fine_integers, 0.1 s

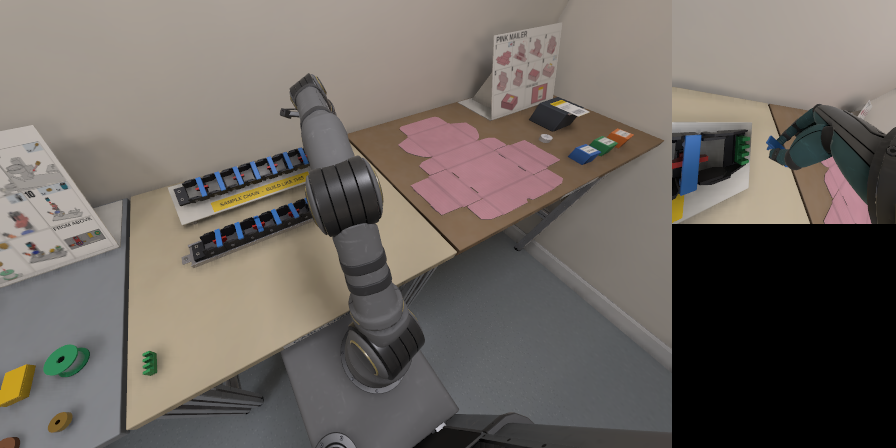R 590 -152 976, 8 -8 -99, 63 -77 11, 2, tips 13 30 104, 13 51 105, 6 38 53. Base. Head -27 52. Camera 7 124 1375, 55 -29 -78, -46 -89 0
59042,-15224,97578,28628,10308,733,152,1290,3017,10413,1309,5080,10467,573,3778,5279,0,0,0,-4772,9017

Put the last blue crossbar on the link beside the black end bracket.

53694,-11909,95460,29731,6223,331,0,1384,3895,10081,1490,4253,10148,571,3780,5269,-3,-18,1,-4770,9016
